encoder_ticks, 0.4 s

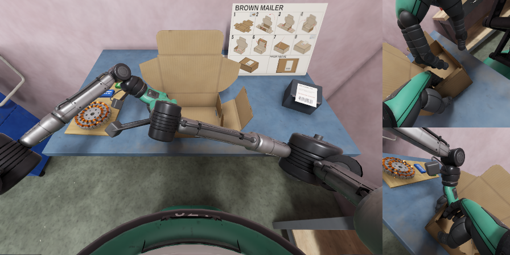R joints 49 14 -73 116 7 -93 65, 396 97 928, 13 4 -99, 96 24 14, 39, tips 15 20 124, 21 74 125, 4 74 125, -12 75 122, -27 77 109. L joints 47 38 -50 85 87 -75 -65, 477 118 846, -1 0 -100, 8 100 0, 3, tips 17 -39 123, 23 -57 125, 5 -56 124, -13 -56 121, -28 -55 109. Torso joints 292. Base. Head 0 52. Camera 107 0 1335, 55 0 -83, 0 -100 0
2602,2207,1219,3373,2131,986,2786,39,15,20,124,21,74,125,4,74,125,-12,75,122,-27,77,109,2587,2475,1477,3010,3038,1191,1312,3,17,-39,123,23,-57,125,5,-56,124,-13,-56,121,-28,-55,109,292,0,0,2048,2048,2639

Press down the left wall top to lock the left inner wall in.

2605,2218,1236,3390,2147,976,2775,46,15,16,124,21,78,125,4,77,125,-12,78,122,-27,80,109,2586,2474,1476,3009,3038,1191,1311,0,17,-38,123,23,-57,125,5,-56,124,-13,-56,121,-28,-54,109,292,0,0,2048,2048,2638
